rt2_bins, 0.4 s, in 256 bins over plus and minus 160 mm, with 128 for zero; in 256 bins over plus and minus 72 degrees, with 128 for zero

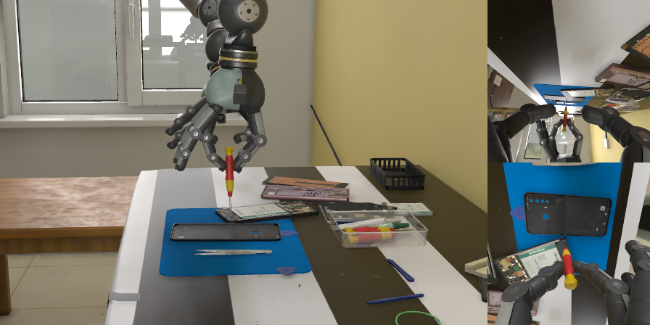R 349 46 801, -9 -2 -100, -99 -11 9, 5, tips 0 -13 144, 23 78 145, 0 10 145, -23 78 145. L 348 270 788, 0 -71 -71, 100 0 0, 29, tips 0 24 129, 23 -102 129, 0 -23 131, -23 -103 129. Base. Camera 321 -1054 1051, 4 97 -22, 100 -4 0

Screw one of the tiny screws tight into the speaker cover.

0 129 126 128 128 128 40 255 128 128 128 128 128 128 128 128 128 128 128 128 128 128 128 128 128 128 196 128 128 128 128 128 128 128 128 128 128 128 128 128 128 128
